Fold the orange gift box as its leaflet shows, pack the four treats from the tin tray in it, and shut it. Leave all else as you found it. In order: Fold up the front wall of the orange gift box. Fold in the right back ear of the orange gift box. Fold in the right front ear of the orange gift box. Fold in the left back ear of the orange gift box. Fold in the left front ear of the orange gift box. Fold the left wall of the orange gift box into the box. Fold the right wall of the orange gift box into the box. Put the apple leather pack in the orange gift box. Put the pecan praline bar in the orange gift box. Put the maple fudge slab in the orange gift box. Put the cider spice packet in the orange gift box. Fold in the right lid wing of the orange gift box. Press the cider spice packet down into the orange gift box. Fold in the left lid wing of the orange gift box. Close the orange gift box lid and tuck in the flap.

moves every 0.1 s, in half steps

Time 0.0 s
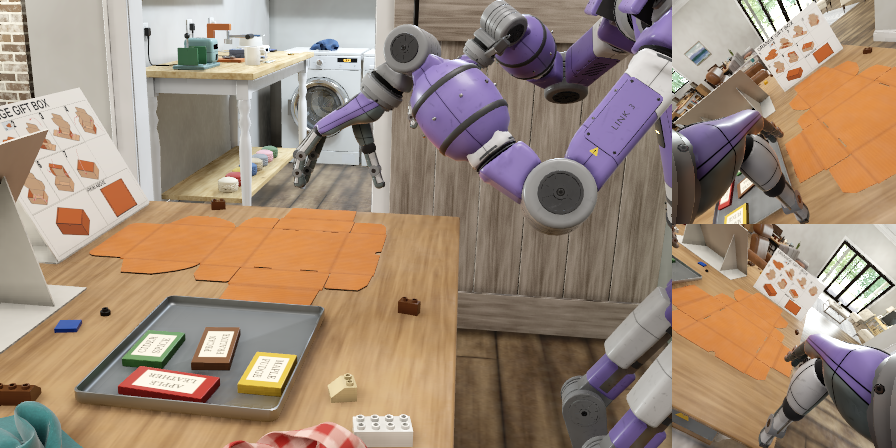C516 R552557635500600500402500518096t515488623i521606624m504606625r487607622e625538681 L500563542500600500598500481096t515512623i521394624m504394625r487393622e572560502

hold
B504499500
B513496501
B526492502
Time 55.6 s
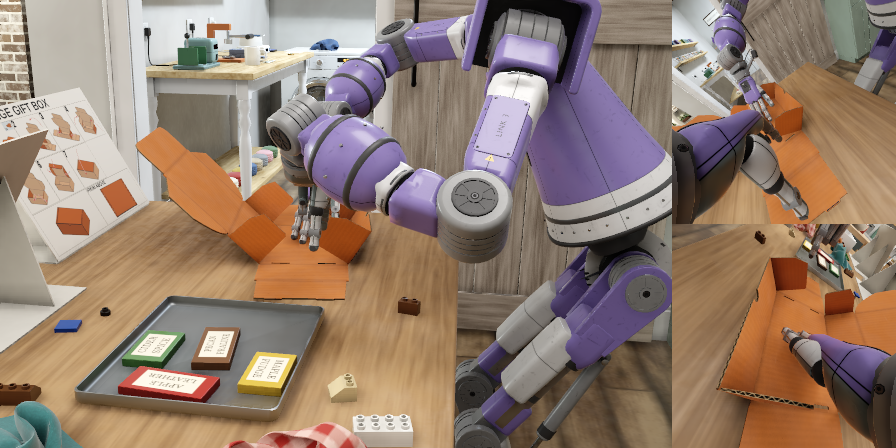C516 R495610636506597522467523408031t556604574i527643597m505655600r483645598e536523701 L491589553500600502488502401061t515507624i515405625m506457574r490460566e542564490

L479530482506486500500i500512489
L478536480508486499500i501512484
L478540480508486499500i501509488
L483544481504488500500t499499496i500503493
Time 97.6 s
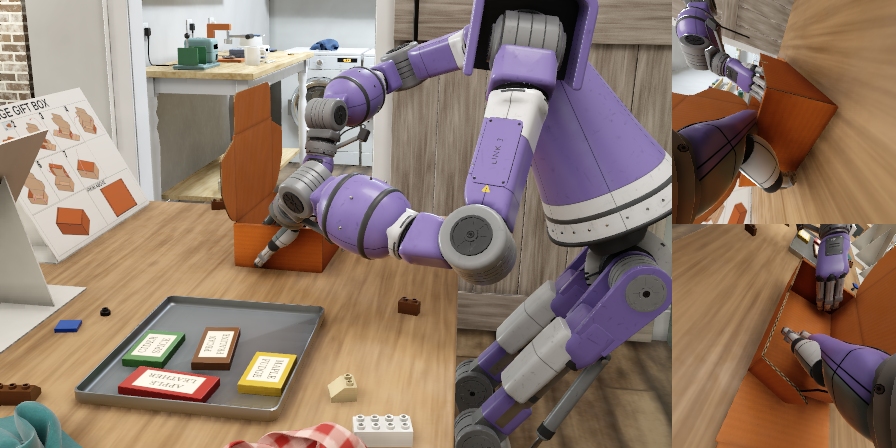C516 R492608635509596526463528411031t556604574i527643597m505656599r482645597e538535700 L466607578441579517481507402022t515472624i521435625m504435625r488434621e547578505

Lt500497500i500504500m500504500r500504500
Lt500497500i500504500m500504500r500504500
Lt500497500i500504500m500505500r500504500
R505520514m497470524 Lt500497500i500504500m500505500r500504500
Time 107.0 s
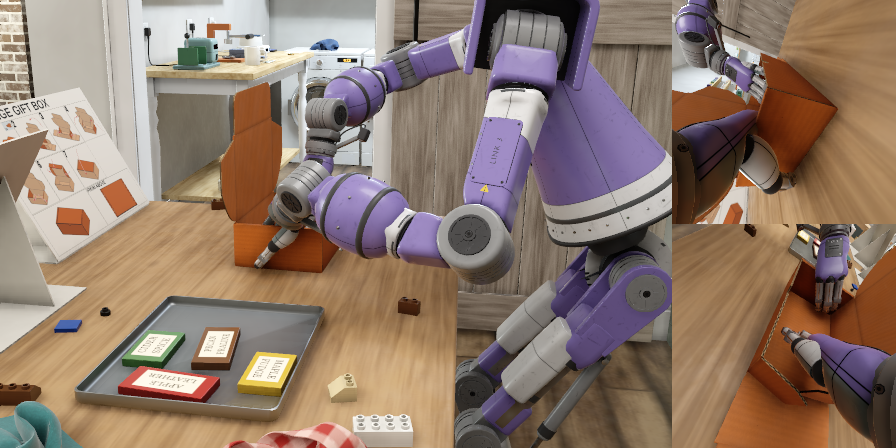C516 R492608634509596526463527411030t556604574i527643597m505655600r482645597e538535700 L467608578444581517481507402028t514475624i521432625m504431625r487431622e546578505

L496508496
hold
hold
Rm498471523 L496508496t501497500i500502500m500503500r500503500
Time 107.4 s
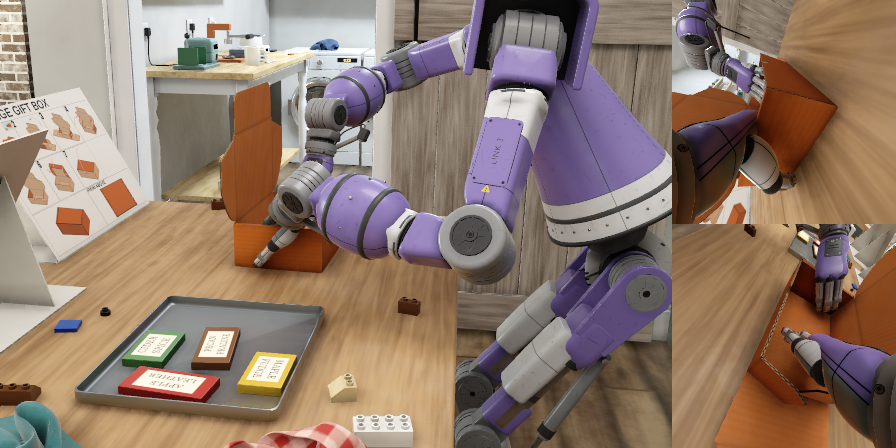C516 R492608634509596526463527411030t556604574i527643597m505654600r482645597e538535700 L467607578442580518481508402028t514475624i521432625m504431625r487431622e547578505

Lt501495500i500504500m500505500r500505500
Li500504500m500505500r500505500
L498508496t500496500i500505500m500505500r500505500
Lt500497500i500505500m500505500r500505500
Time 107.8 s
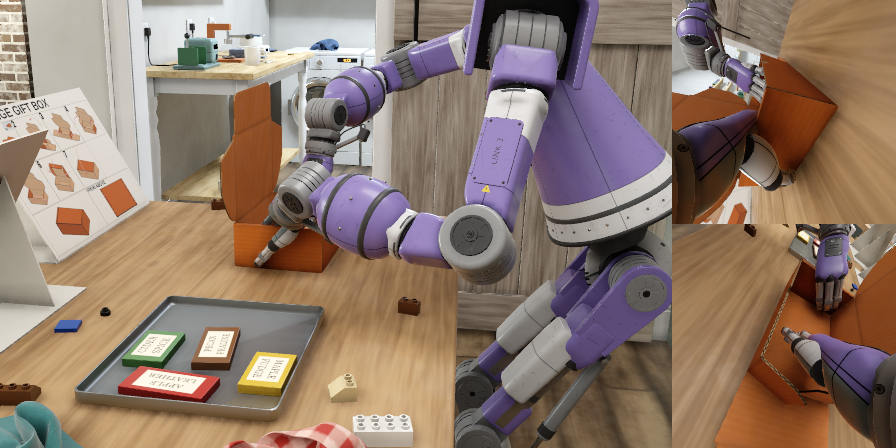C516 R492608634509596526463527411030t556604574i527643597m505654600r482645597e538535700 L466607578442579518481508402019t515470624i521436625m504436625r487436622e547578505

Lt500497500i500505500m500505500r500505500
Lt500497500i500505500m500505500r500506500
Lt500497500i500505500m500505500r500506500
Lt500496500i500505500m500505500r500506500
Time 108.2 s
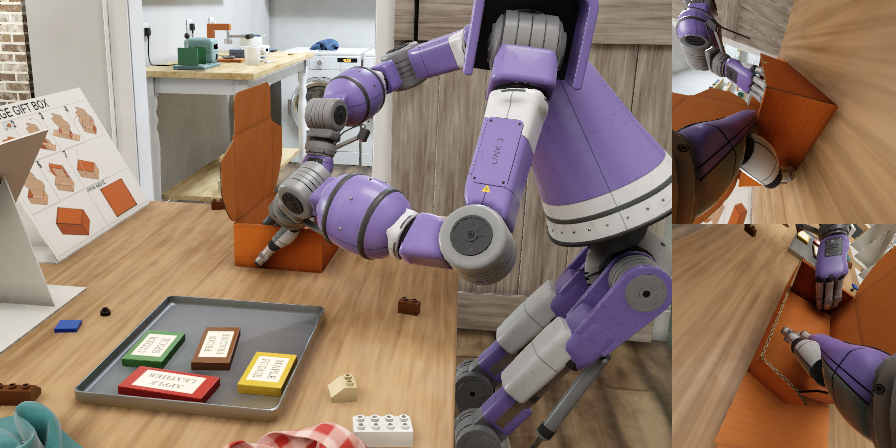C516 R492608634509596526463527411030t556604574i527643597m505654600r482645597e538535700 L466607578442579518480508402009t515467624i521443625m504443625r487443622e547578505

Rm497471523 Lt500501500i500505500m500503500r500501499
Li500505500m500500499
L496508494t501484494i499508496m500505497r501504498
Lt503468486i498516492m501509495r501505498
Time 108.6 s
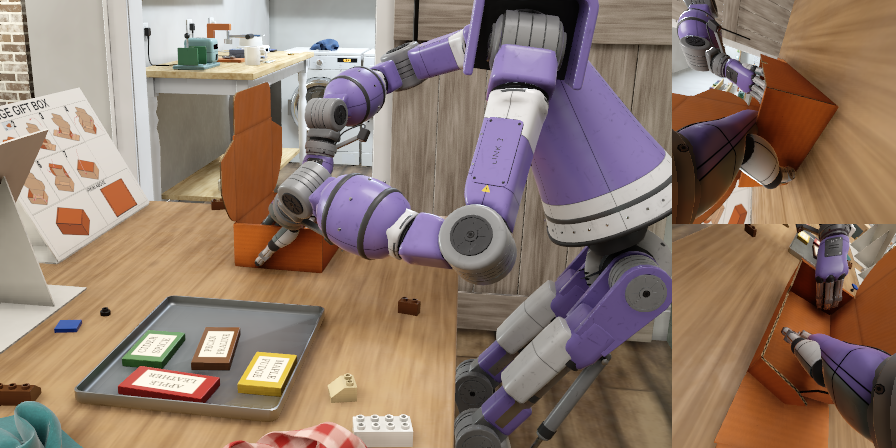C516 R492608634509596526463527411030t556604574i527643597m504654600r482645597e538535700 L466607578442579518480508402006t515466624i521446626m504444625r487443622e547578505

Lt505459478i498523487m501514493r501506497
L498508494t505463481i499521489m501512494r501506497
L498516494t504471487i500516492m501510495r501505498
L498524496t503476490i500513494m501508496r501504498
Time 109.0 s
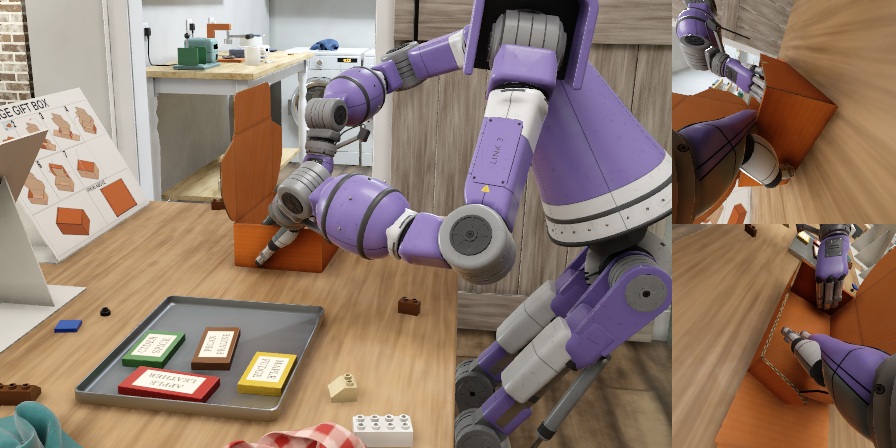C516 R492608634509596526463527411030t556604574i527643597m504654601r482645597e538535700 L466607578442579518480508402003t515464624i520447625m504445625r488444621e547578505

L498532494t503479492i500511495m500507497r500503499
L498538494t502481493i501510496m500506498r500502499
L498540494t502483494i500509496m500505498
Lt502484495i500508497
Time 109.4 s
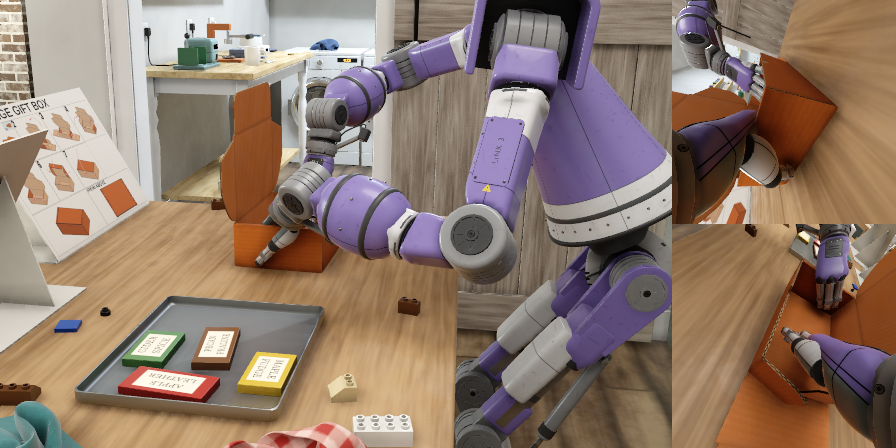C516 R493608634509596526463527411030t556604574i527643597m503655600r482645597e538535700 L466608578442580518481508402004t514465624i521446625m504445625r487443621e546578505

Rm499471523 Lt502485495r500502499
Lt502486496i500507497
Lm500505498
Lt503487496r501501500
Rm500471523 Lt502490497i499505498m500503499
L498532494t501497499i499502499m500501499r500501500
L496526494t500501500i500499500m501500500r499500500
L496518494t500501500i500499500m500499500r499499500
